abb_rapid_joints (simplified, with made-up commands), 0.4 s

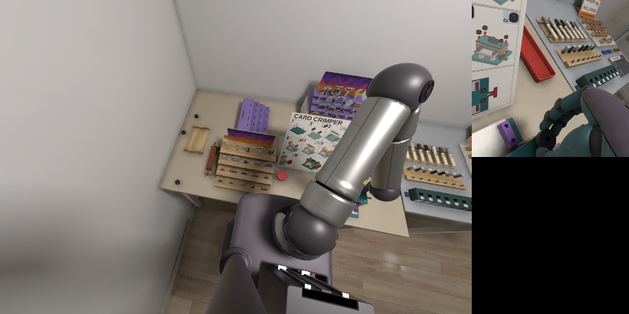R joints 21 59 -40 121 145 37 -120, 316 -363 115, 1 1 -100, 54 -84 0, 18, tips 14 30 124, 24 63 125, 7 64 125, -10 43 56, -22 42 51. Torso joints 868. Base. Camera 1 163 881, 42 8 -90, 19 -98 0
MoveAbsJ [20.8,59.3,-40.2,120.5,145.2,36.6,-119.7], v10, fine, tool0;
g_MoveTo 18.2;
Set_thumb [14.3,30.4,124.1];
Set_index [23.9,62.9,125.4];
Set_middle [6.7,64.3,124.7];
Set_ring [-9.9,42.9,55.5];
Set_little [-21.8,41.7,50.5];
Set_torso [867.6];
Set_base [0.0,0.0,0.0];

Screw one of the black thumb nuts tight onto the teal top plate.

MoveAbsJ [8.4,61.2,-43.0,118.3,157.4,11.5,-92.7], v150, fine, tool0;
g_MoveTo 20.7;
Set_thumb [14.6,28.2,124.3];
Set_index [23.9,65.6,125.6];
Set_middle [7.0,66.7,125.0];
Set_ring [-10.0,42.8,55.6];
Set_little [-21.2,41.3,50.9];
Set_base [0.0,-0.2,0.0];
